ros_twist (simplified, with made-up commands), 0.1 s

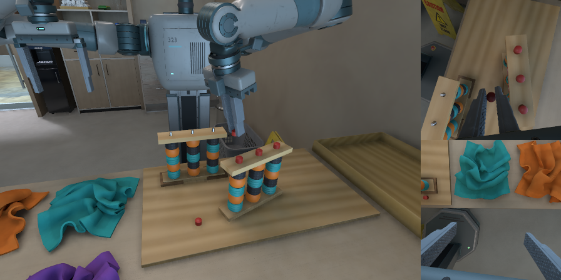R 434 -358 312, 0 0 -100, 0 -100 0, 128. L 580 115 235, -14 23 -96, 85 52 0, 17. Base. Camera 1102 -14 495, -87 10 -48, 11 99 2

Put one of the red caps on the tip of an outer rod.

right_twist: {linear: {x: 0.000, y: 0.000, z: 0.000}, angular: {x: 0.00, y: 0.00, z: 0.00}}
right_gripper: {position: 0.128}
left_twist: {linear: {x: -0.184, y: -0.066, z: -0.028}, angular: {x: -0.01, y: 0.01, z: -0.66}}
left_gripper: {position: 0.000}
cmd_vel: {linear: {x: 0.000, y: 0.000}, angular: {z: 0.00}}
